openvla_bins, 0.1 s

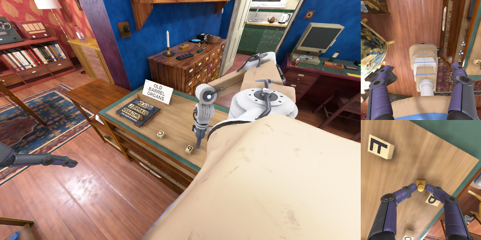R 98 127 666, -1 70 71, -18 70 -69, 17, tips 0 -17 146, 0 17 147. L -296 146 238, 0 71 71, 53 -60 60, 126, tips 0 75 146, 0 -74 147. Base. Head -58 45. Camera 610, 0 -70 -71

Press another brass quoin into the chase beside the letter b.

128 128 128 128 128 128 0 128 131 128 128 125 128 128 128 128 128 128 128 255 128 128 128 128 128 128 128 128 128 128 128
